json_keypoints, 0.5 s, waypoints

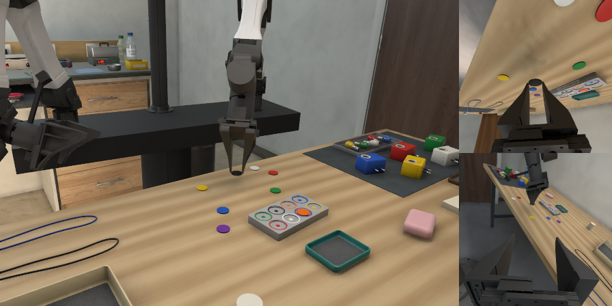R 293 -280 915, 54 80 -26, 84 -48 26, 75. L 452 2 845, 45 -33 -83, 60 80 0, 24. Camera 1075 -390 1168, -80 48 -36, 50 87 4
{"right": {"points": [228.0, -376.7, 946.2, 252.8, -257.7, 902.9, 332.4, -303.0, 928.0]}, "left": {"points": [398.5, 41.9, 945.0, 465.3, 19.4, 845.5, 439.1, -15.9, 845.5]}}

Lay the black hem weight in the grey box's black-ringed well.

{"right": {"points": [227.9, -376.8, 946.2, 252.7, -257.8, 902.8, 332.3, -303.2, 927.9]}, "left": {"points": [492.8, 37.2, 949.7, 564.5, 18.5, 853.0, 542.9, -17.5, 853.0]}}
